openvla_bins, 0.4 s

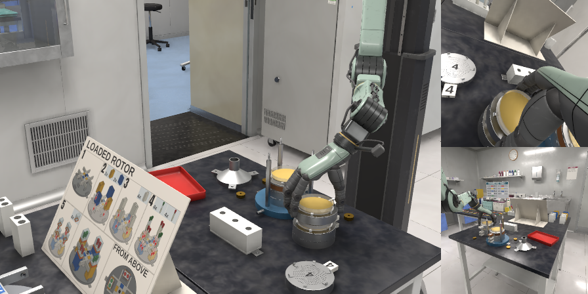R 241 153 1367, 1 95 32, -99 5 -11, 100, tips 19 -1 149, 28 117 150, 5 119 150, -16 112 145. Base. Camera 749, 0 -92 -38

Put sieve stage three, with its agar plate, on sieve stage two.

128 136 130 130 129 126 187 128 128 128 128 128 128 128 128 128 128 128 128 128 128 128
